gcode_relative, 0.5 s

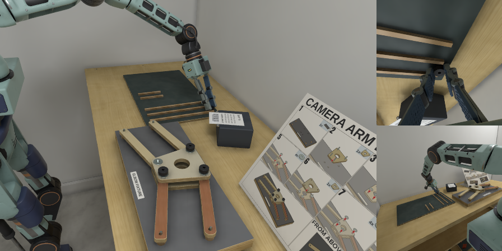R 753 -27 35, 25 -43 -87, 86 50 -1, 22. Base. Camera 302 -897 541, 33 78 -53, 93 -36 5

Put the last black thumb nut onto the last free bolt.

G91 G1 X-10.2 Y-10.5 Z80.8 A0.0 B-0.2 C-0.9 S14.9
